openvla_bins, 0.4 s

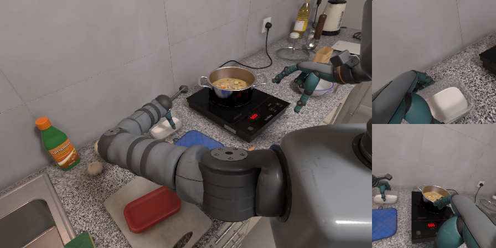R 296 -90 617, -38 60 70, -23 -79 56, 96, tips 15 -13 123, 24 105 124, 7 106 125, -10 40 66, -22 39 59. L -86 -17 903, 23 57 79, 64 52 -57, 87, tips 16 6 124, 21 -97 126, 4 -95 125, -12 -94 121, -27 -95 107. Camera 636, -7 -75 -66

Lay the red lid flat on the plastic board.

128 128 128 128 128 128 255 128 128 128 128 128 128 128 128 128 128 128 128 128 128 128 128 128 128 128 128 128 255 128 137 126 128 119 126 128 117 127 128 117 127 128 119 123
